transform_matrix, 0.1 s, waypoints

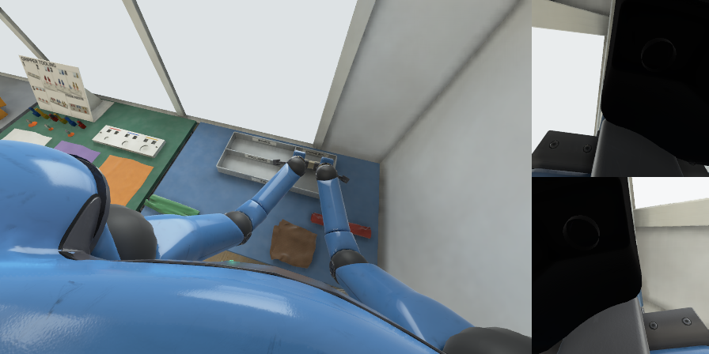R 684 -82 116, 73 0 -69, 69 0 73, 7. L 683 35 117, 72 0 -69, -69 0 -72, 7. Base. Camera 95 20 897, 49 15 -86, 29 -96 0
right matrix: 0.005 0.689 0.725 0.684 1.000 -0.005 -0.002 -0.082 0.002 0.725 -0.689 0.116; gripper: 0.007
left matrix: -0.002 -0.690 0.724 0.683 -1.000 0.001 -0.002 0.035 0.001 -0.724 -0.690 0.117; gripper: 0.007
base: 0.000 0.000 0.000

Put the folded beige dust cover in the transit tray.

right matrix: 0.006 0.726 0.688 0.664 1.000 -0.004 -0.004 -0.082 0.000 0.688 -0.726 0.098; gripper: 0.002
left matrix: -0.002 -0.706 0.709 0.665 -1.000 0.001 -0.002 0.034 0.001 -0.709 -0.706 0.099; gripper: 0.008
